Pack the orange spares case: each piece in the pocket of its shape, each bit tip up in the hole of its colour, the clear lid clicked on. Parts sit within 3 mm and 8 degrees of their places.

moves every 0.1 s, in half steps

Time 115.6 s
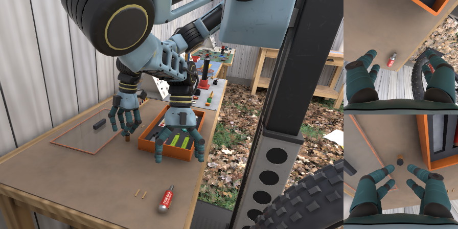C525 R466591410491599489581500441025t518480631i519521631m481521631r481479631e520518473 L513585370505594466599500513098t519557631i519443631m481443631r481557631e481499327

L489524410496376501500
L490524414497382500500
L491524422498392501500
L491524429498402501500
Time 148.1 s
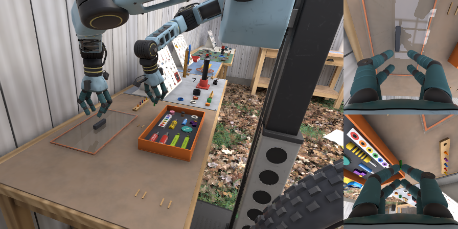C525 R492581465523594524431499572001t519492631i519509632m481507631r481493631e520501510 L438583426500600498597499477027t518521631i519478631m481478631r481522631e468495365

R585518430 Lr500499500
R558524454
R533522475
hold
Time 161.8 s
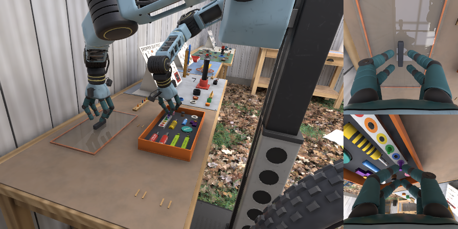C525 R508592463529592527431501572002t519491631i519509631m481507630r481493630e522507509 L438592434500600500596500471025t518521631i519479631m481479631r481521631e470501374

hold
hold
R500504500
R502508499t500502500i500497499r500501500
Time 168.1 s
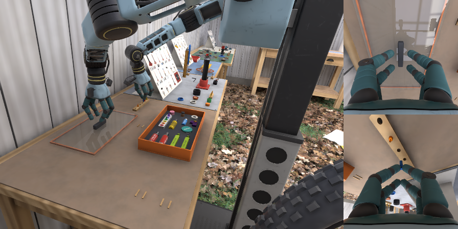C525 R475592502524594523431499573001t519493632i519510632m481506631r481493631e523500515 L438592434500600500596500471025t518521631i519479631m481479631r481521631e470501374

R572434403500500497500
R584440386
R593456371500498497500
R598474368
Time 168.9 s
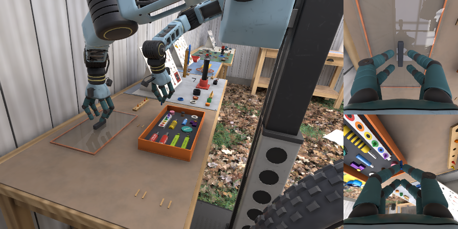C525 R501581467524594525430499572001t519493632i519510632m481506631r481493631e522500515 L438592434500600500596500471025t518521631i519479631m481479631r481521631e470501374

R547522437
R529524463
R515518481
hold
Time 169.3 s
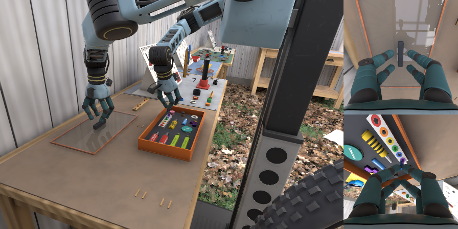C525 R507584459525594524430500572001t519493632i519510632m481506631r481493631e521504510 L438592434500600500596500471025t518521631i519479631m481479631r481521631e470501374

hold
hold
hold
R503506500
R504512499498500501500
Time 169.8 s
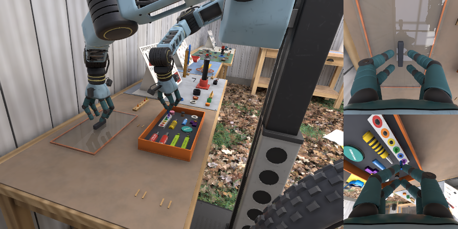C525 R507585458525594524430500572001t519493632i519510632m481506631r481493631e521504510 L438592434500600500596500471025t518521631i519479631m481479631r481521631e470501374

R504522499
R503528498
R503530498
R503526498
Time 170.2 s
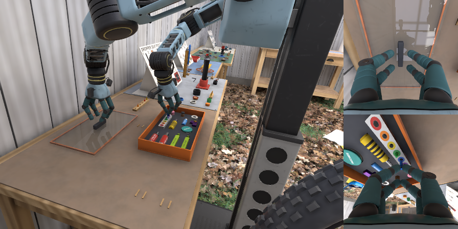C525 R507589458524594523430500572001t519493632i519510632m481506631r481493631e522506509 L438592434500600500596500471025t518521631i519479631m481479631r481521631e470501374

R503518500
hold
hold
hold
hold
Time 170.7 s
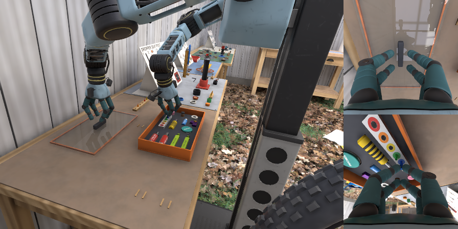C525 R507591458524594523430500572001t519493632i519510632m481506631r481493631e522507508 L438592434500600500596500471025t518521631i519479631m481479631r481521631e470501374

R502504499
R502508499t500502499i500496498r500501499
R502510499t500501500i500499500m500499500r500501500
R500508500t500499500i500501500m500501500r500499500
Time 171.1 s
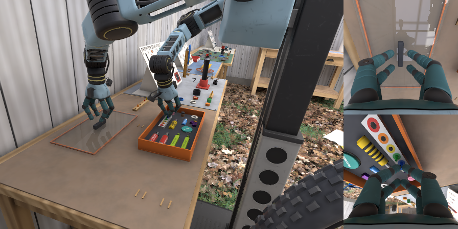C525 R507592458524594523430500572002t519492632i519510632m481506631r481492631e522507508 L438592434500600500596500471025t518521631i519479631m481479631r481521631e470501374

Rt500497500i500503500m500504500r500497500
Rt500495500i500505500m500506500r500494500
R503500500t500494499i500505499m500506500
R503498500i500502499
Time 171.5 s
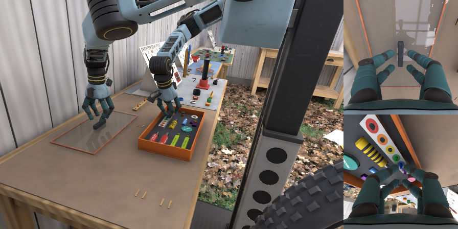C525 R507593458524594523430500572010t519488632i519515632m481511631r481488631e522507508 L438592434500600500596500471025t518521631i519479631m481479631r481521631e470501374

R503484500
R500468500i500499500
R493452508i500499500m500501500
R482446516t500501500
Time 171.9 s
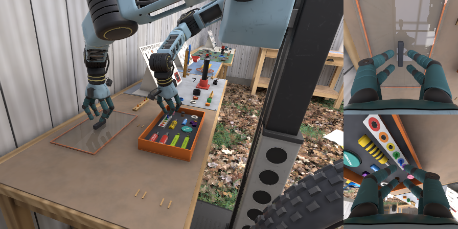C525 R507589458524594523430500572013t519485631i519515631m481514631r481486631e522506509 L438592434500600500596500471025t518521631i519479631m481479631r481521631e470501374

R461456537
R440472556500502500500
R415486577
R401496591
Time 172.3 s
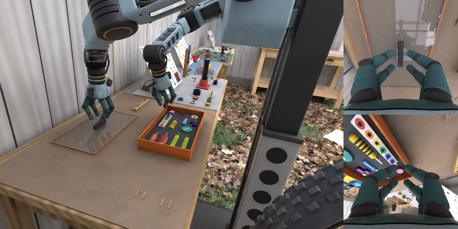C525 R499584465524594523431500572012t519486631i519514631m481514631r481486631e522501513 L438592434500600500596500471025t518521631i519479631m481479631r481521631e470501374

R389506602
R387516606502502499500
R392526602
R402532592
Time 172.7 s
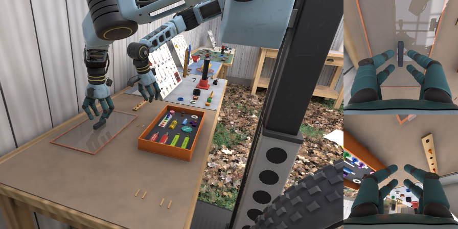C525 R482586481526594523432501573012t519486631i519514631m481514631r481486631e520500512 L438592434500600500596500471025t518521631i519479631m481479631r481521631e470501374

R420532573
R443526554
R467518533
R485508516
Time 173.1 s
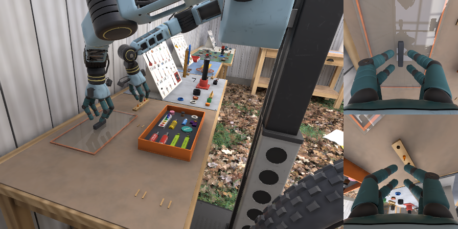C525 R471590491526594523432501573012t519486631i519514631m481514631r481486631e518502506 L438592434500600500596500471025t518521631i519479631m481479631r481521631e470501374

hold
hold
hold
hold
R500506500
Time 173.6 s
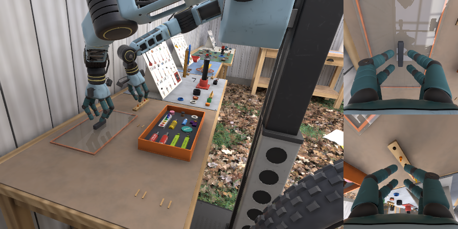C525 R470591491525594523432500573012t519486631i519514631m481514631r481486631e518502506 L438592434500600500596500471025t518521631i519479631m481479631r481521631e470501374

R500512500
R502522499501500502500
R502526499t500504500i500495500m500496500r500505500
R502528499
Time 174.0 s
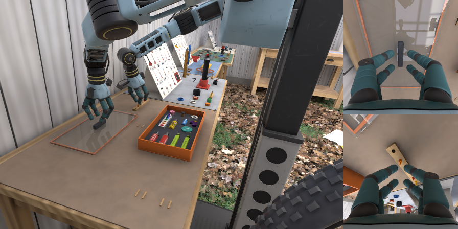C525 R470594491525594524432500573008t519488631i519513631m481513631r481488631e517503504 L438592434500600500596500471025t518521631i519479631m481479631r481521631e470501374

R502524499t500504500m500496500r500505500
Rt500504500i500495500m500496500r500505500
Rt500504500i500495500m500496500r500505500
Rt500504500i500495500m500496500
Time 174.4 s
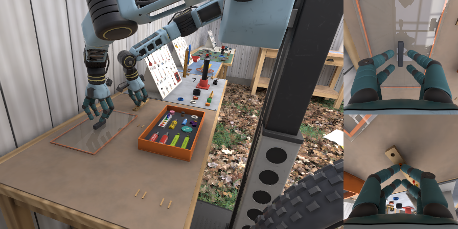C525 R470597491525594524432500573000t519492631i519508631m481508631r481493631e517505502 L438592434500600500596500471025t518521631i519479631m481479631r481521631e470501374

Rt500499500i500501500m500495500r500503500
R503500500t500501499i500497498m500498499r500503498
hold
Rt500503499i500495498m500498498r500504498
Ri500496499
R502496499
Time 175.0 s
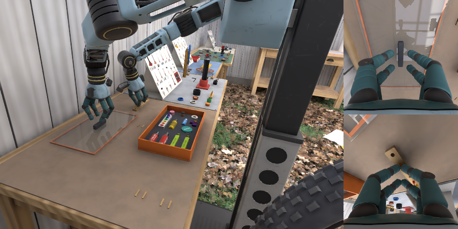C525 R470597491525594524432500573000t519492631i519508631m481508631r481494631e517505502 L438592434500600500596500471025t518521631i519479631m481479631r481521631e470501374

R502492499
R502484499
R505478496
R512470489
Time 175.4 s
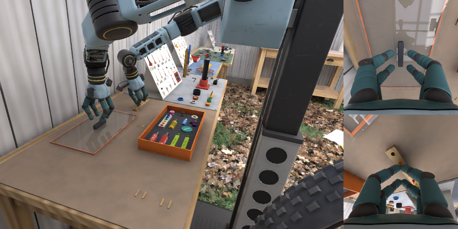C525 R469595491524594524432499573000t519492631i519508631m481508631r481495631e517504503 L438592434500600500596500471025t518521631i519479631m481479631r481521631e470501374

R522462476
R538450451
R554438426
R571436401
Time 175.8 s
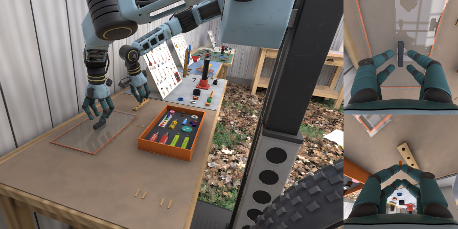C525 R474589485524594524431499573000t519492631i519508631m481508631r481495631e518501508 L438592434500600500596500471025t518521631i519479631m481479631r481521631e470501374

R584440383
R593456371499498498500
R597474366
R595488367
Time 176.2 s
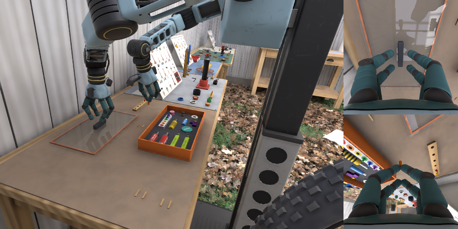C525 R485582470523594524431499572000t519492631i519508631m481508631r481495631e518499509 L438592434500600500596500471025t518521631i519479631m481479631r481521631e470501374

R592496373
R579506390
R568516408
R548522438
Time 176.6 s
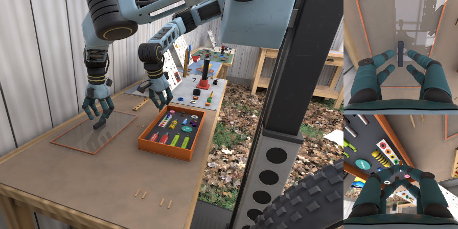C525 R499582449524594524431499572000t519492631i519508631m481508631r481495631e516503501 L438592434500600500596500471025t518521631i519479631m481479631r481521631e470501374

R531524461500500500500
hold
hold
hold
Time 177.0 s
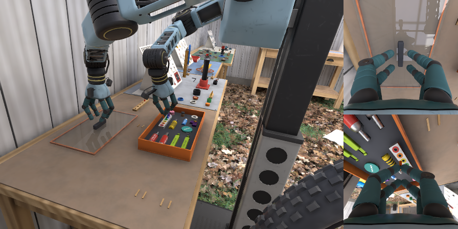C525 R503585445524594524431499572000t519492631i519508631m481508631r481495631e516505498 L438592434500600500596500471025t518521631i519479631m481479631r481521631e470501374

hold
hold
R503506500498500501500
R503514500
R503524500498498501500
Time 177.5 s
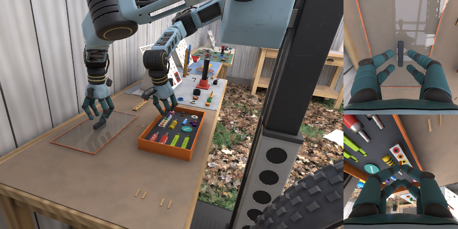C525 R503586445524594524431500572000t519492631i519508631m481508631r481495631e516506498 L438592434500600500596500471025t518521631i519479631m481479631r481521631e470501374

R503532500498498501500
R503532500
R502526499
R503518500
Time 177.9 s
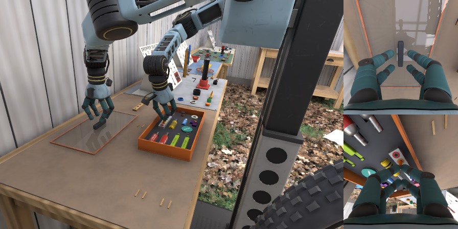C525 R503590445523594523430500572000t519492631i519508631m481508631r481495631e517508496 L438592434500600500596500471025t518521631i519479631m481479631r481521631e470501374

hold
hold
hold
hold
hold
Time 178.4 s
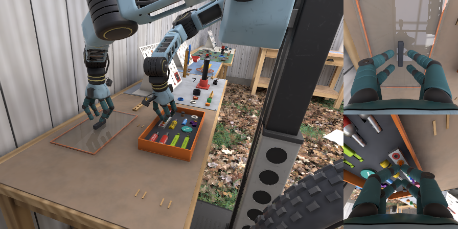C525 R503592445523594523430500571000t519492631i519508631m481508631r481495631e517508496 L438592434500600500596500471025t518521631i519479631m481479631r481521631e470501374

hold
R500504500
R500508500t500502500i500497499m500498500r500502500
R502510499t500501500i500499500m500499500r500501500
R502508499t500499500i500501500m500501500r500499500
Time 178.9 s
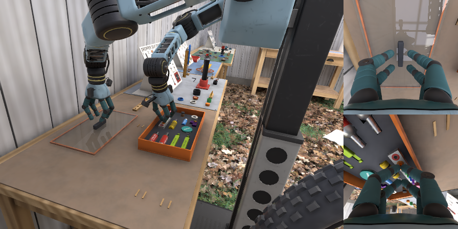C525 R503593445523594523430500571000t519492631i519508632m481508631r481494631e517509496 L438592434500600500596500471025t518521631i519479631m481479631r481521631e470501374

Rt500497500i500503500m500503500r500497500
Rt500494500i500505500m500505500r500495500
R503500500t500494500i500506500r500493500
R503498500t500497500i500504500
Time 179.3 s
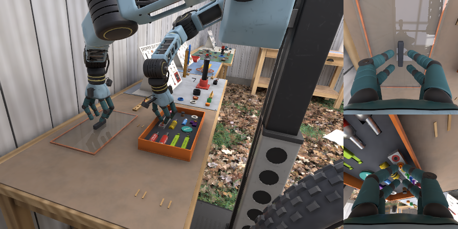C525 R503593445523594523430500571009t519487631i519512632m481512631r481490631e517509495 L438592434500600500596500471025t518521631i519479631m481479631r481521631e470501374

R503484500m500502500
R501468502
R501448504
R497436510
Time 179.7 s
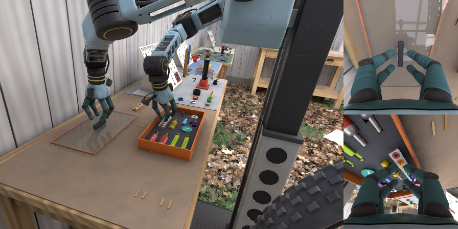C525 R503590445523595523430500571012t519486631i519514632m481514631r481486631e516507497 L438592434500600500596500471025t518521631i519479631m481479631r481521631e470501374

R493442528
R485456546
R477474575
R469488599
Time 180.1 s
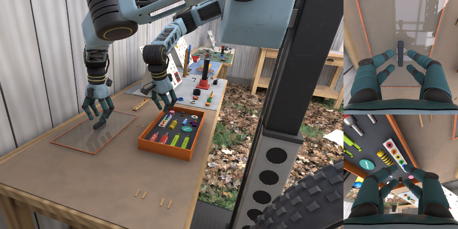C525 R501582449523595523430500571012t519486631i519514632m481514631r481486631e517503503 L438592434500600500596500471025t518521631i519479631m481479631r481521631e470501374

R461494620502502499500
R456498637
R451500650
R448504660
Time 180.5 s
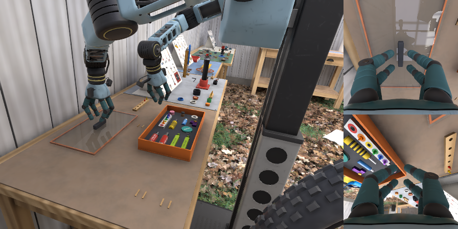C525 R494582470524594523431500572012t519486631i519514632m481514631r481486631e521498514 L438592434500600500596500471025t518521631i519479631m481479631r481521631e470501374

R448512663
R447518661502502499500
R450526656
R453532646
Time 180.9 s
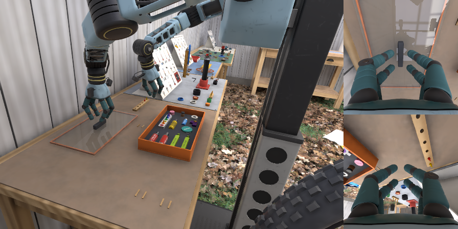C525 R485584494525594523431501573012t519486631i519514632m481514631r481486631e526496521 L438592434500600500596500471025t518521631i519479631m481479631r481521631e470501374

R458534630
R465534612
R474526585
R482520559
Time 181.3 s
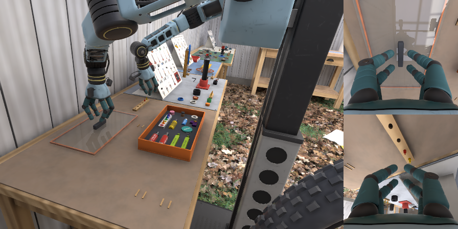C525 R479589513525594523432501573012t519486631i519514632m481514631r481486631e527497522 L438592434500600500596500471025t518521631i519479631m481479631r481521631e470501374

R490512533
hold
hold
hold
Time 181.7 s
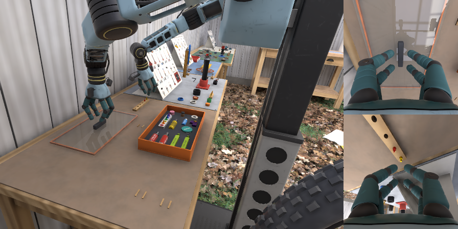C525 R478591517525594523431500573012t519486631i519514632m481514631r481486631e527498521 L438592434500600500596500471025t518521631i519479631m481479631r481521631e470501374

R502498499500500500500
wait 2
R502510499
R502522499t500506500i500494500m500495500r500506500
R502532499
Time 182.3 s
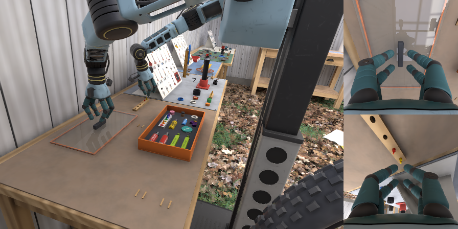C525 R478593517525594523432501573007t519489631i519512632m481512631r481488632e527499520 L438592434500600500596500471025t518521631i519479631m481479631r481521631e470501374

R502532499t500506500i500493500m500495500r500506500
R502524499t500506500i500493500m500495500r500506500
Rm500495500
R502506499t500503499i500495498m500498499r500503499
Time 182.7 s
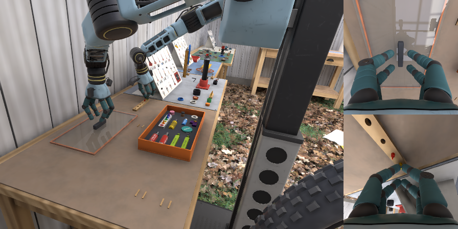C525 R477597517525594523432501573000t519493632i519509633m481508631r481494632e526501518 L438592434500600500596500471025t518521631i519479631m481479631r481521631e470501374

Rt500502498r500502498
hold
hold
hold
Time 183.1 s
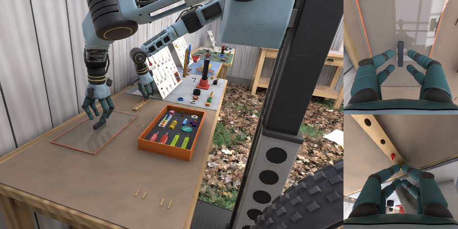C525 R477597517525594523431500573000t519492631i519508632m481508631r481494631e526501518 L438592434500600500596500471025t518521631i519479631m481479631r481521631e470501374

hold
R502496499
R502492499
R502484499
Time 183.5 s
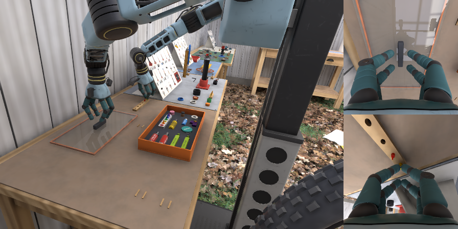C525 R477597517525594523431500573000t519492631i519508632m481508631r481494631e526501518 L438592434500600500596500471025t518521631i519479631m481479631r481521631e470501374

R503476498
R505466494
R508456484
R515440464
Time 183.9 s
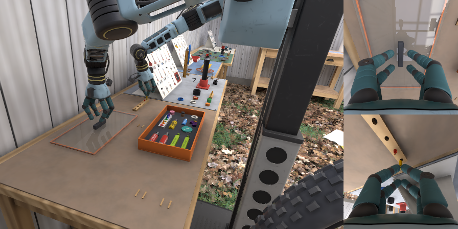C525 R478592516525594523431500573000t519492631i519508632m481508631r481494631e527499520 L438592434500600500596500471025t518521631i519479631m481479631r481521631e470501374

R525430441
R535432413
R543446392
R552466370
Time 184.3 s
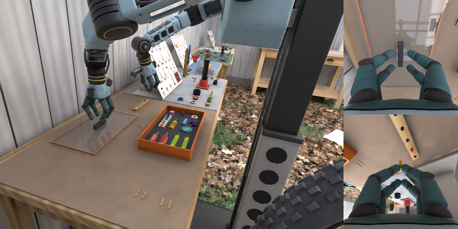C525 R482583506524594523431500573000t519492631i519508632m481508631r481494631e528494524 L438592434500600500596500471025t518521631i519479631m481479631r481521631e470501374

R557482356500500497500
R561492346
R563496342
R563498342
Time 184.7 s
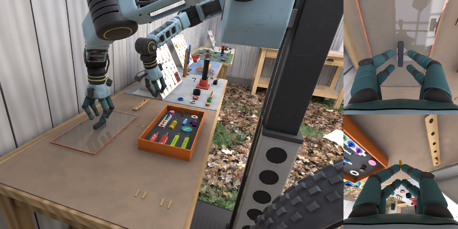C525 R490581484525594524431500573000t519492631i519508632m481508631r481494631e525495520 L438592434500600500596500471025t518521631i519479631m481479631r481521631e470501374

R564498346499498498500
R560500357
R554502369
R545508391
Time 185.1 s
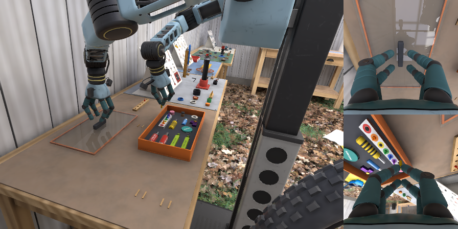C525 R500581459525594524430500572000t519492631i519508632m481508631r481494631e519500510 L438592434500600500596500471025t518521631i519479631m481479631r481521631e470501374

R536516412
R525522441
R516524465
hold
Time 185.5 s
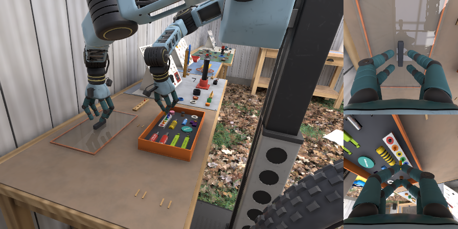C525 R504584450525594524430500572000t519492631i519508632m481508631r481494631e517504503 L438592434500600500596500471025t518521631i519479631m481479631r481521631e470501374

hold
hold
R502500499
R502500499
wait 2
R503506500500500503500
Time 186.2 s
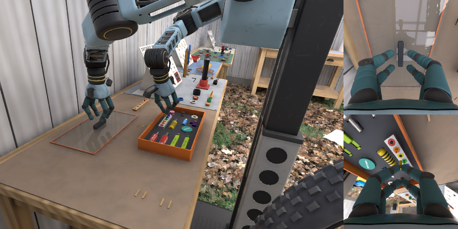C525 R504585449525594524431501572000t519492631i519508632m481508631r481494631e517505502 L438592434500600500596500471025t518521631i519479631m481479631r481521631e470501374

R503512500
R503522500501500504500
R503530500
R502530499
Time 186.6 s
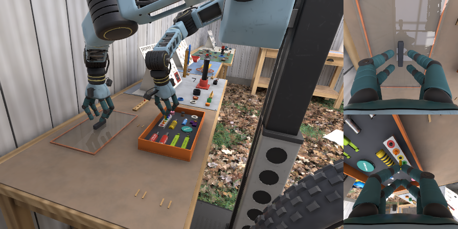C525 R504588449524594524431499572000t519492631i519508632m481508631r481494631e517506501 L438592434500600500596500471025t518521631i519479631m481479631r481521631e470501374

R502526499
hold
R503508500
hold
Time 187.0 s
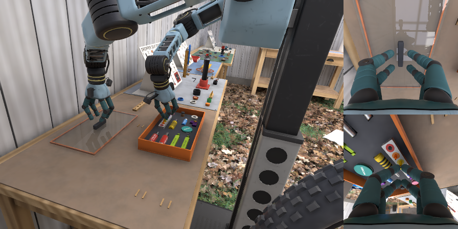C525 R504591449523594524431499572000t519492631i519508632m481508631r481494631e518507500 L438592434500600500596500471025t518521631i519479631m481479631r481521631e470501374

hold
hold
R502504499
R502508499t500502499i500496498
R502510499t500501500i500499500m500499500r500501500
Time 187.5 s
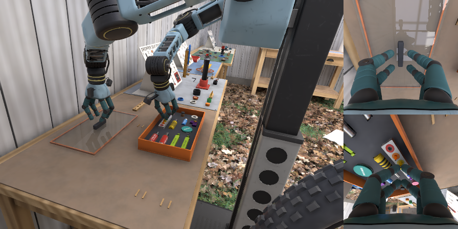C525 R504591449523594524431499572000t519492631i519508632m481508631r481494631e518508500 L438592434500600500596500471025t518521631i519479631m481479631r481521631e470501374

R502510499t500499500i500501500m500501500r500499500
Rt500497500i500503500m500504500r500496500
Rt500495500i500505500m500506500r500494500
R501500502t500494500i500506499m500505500r500494500
